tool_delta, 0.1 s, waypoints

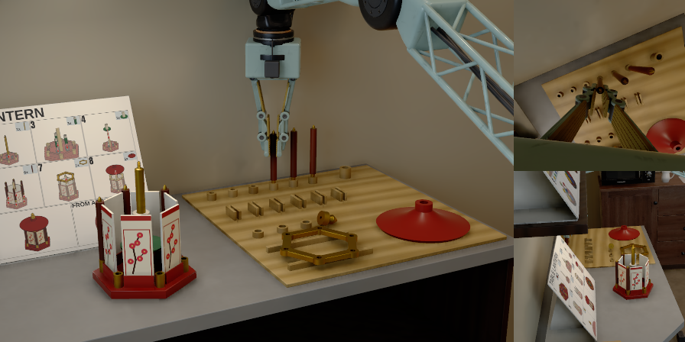R 35 556 1865, 0 100 0, 100 0 -7, 14. Camera 675, 0 31 95, 100 0 0

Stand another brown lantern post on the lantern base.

R498501487500501500486
